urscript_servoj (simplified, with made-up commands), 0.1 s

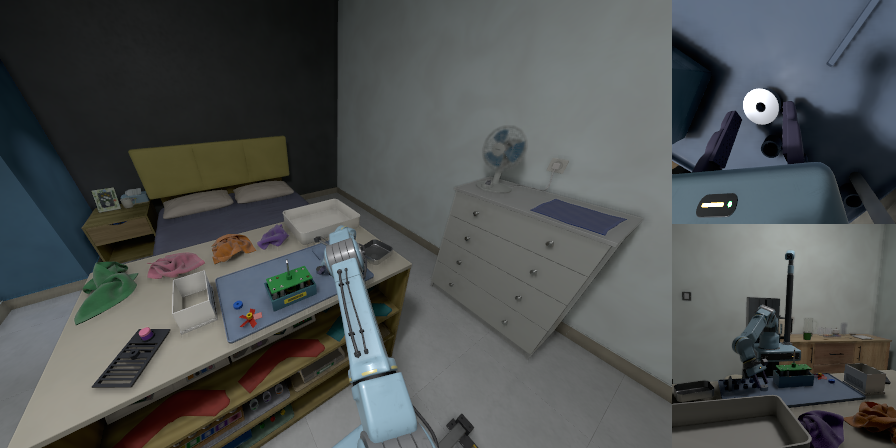R joints 18 71 -20 51 36 71 64, 751 -237 35, 36 34 -87, 69 -72 0, 51. Torso joints 516. Base. Camera 18 138 728, 74 -44 -50, -51 -86 0
servoj([0.3194, 1.2355, -0.3535, 0.8912, 0.6344, 1.2394, 1.1108])
rq_move(74)
set_torso([0.516])
set_base([0.000, 0.000, 0.0000])

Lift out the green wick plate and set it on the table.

servoj([0.3247, 1.1665, -0.3521, 0.9489, 0.5999, 1.2769, 1.0703])
rq_move(138)
